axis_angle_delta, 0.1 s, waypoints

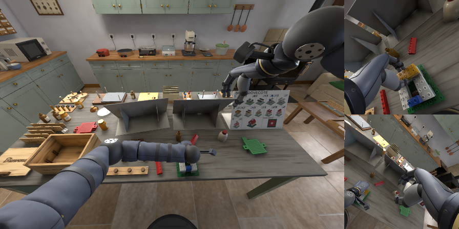R 461 -203 482, 0 0 -100, 99 14 0, 43, tips 15 18 124, 24 76 125, 6 75 125, -10 41 66, -21 39 59. L 469 -88 77, -1 0 -100, -100 -5 1, 25, tips 16 -26 125, 24 -66 125, 7 -66 125, -10 -43 56, -22 -42 51. Base. Head 0 43. Camera 133 0 711, 73 0 -68, 0 -100 0

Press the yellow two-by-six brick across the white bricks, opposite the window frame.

right position: 0.0 0.0 -0.1; gripper: 4.3; thumb: 0.0 -0.1 0.0; index: 0.0 0.0 0.0; ring: 0.0 0.0 0.0; little: 0.1 0.0 0.0
left position: -0.1 0.0 -0.8; rotation: -0.04 0.98 -0.18 0.1; gripper: 1.1; thumb: 0.3 -3.5 -1.3; index: -0.3 1.6 -0.5; middle: -0.1 1.6 -0.7; ring: 0.0 0.0 0.0; little: 0.0 0.0 0.0
base: 0.0 0.0 0.1
head: 0.1 0.0
